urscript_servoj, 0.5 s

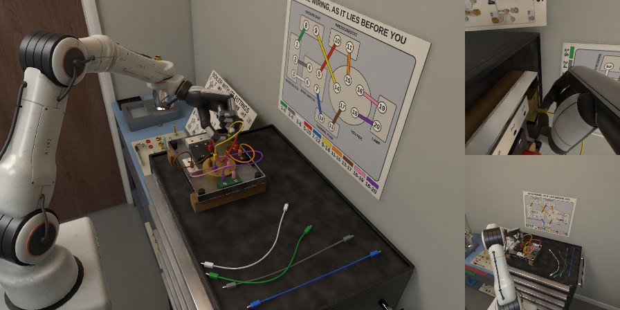R joints -43 30 93 -92 84 29, 630 213 78, 7 -79 -60, 100 8 1, 0, tips 23 56 153, 26 80 156, 9 64 90, -14 61 80, -31 59 73. Torso joints 527. Base. Camera 238 -651 740, 34 72 -60, 91 -42 0
servoj([-0.7512, 0.5183, 1.6308, -1.6058, 1.4656, 0.5017])
rq_move(255)
set_thumb([0.023, 0.056, 0.153])
set_index([0.026, 0.080, 0.156])
set_middle([0.009, 0.064, 0.090])
set_ring([-0.014, 0.061, 0.080])
set_little([-0.031, 0.059, 0.073])
set_torso([0.527])
set_base([0.000, 0.000, 0.0000])

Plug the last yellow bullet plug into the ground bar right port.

servoj([-0.7529, 0.5213, 1.6367, -1.6039, 1.4658, 0.5006])
set_thumb([0.027, 0.074, 0.144])
set_index([0.030, 0.059, 0.144])
set_middle([0.009, 0.064, 0.089])
set_ring([-0.015, 0.062, 0.079])
set_base([0.000, 0.000, -0.0001])
